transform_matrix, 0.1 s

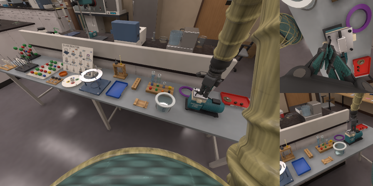R 593 -420 212, -2 -7 -100, 61 -79 5, 4. Base. Head 0 46. Camera 131 0 691, 70 0 -72, 0 -100 0
matrix: 0.794 0.608 -0.017 0.593 0.605 -0.793 -0.072 -0.420 -0.057 0.047 -0.997 0.212; gripper: 0.004
base: 0.000 0.000 0.000
head: 0.001 0.801

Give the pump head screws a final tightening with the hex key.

matrix: 0.726 0.687 -0.009 0.595 0.685 -0.725 -0.073 -0.424 -0.057 0.047 -0.997 0.223; gripper: 0.000
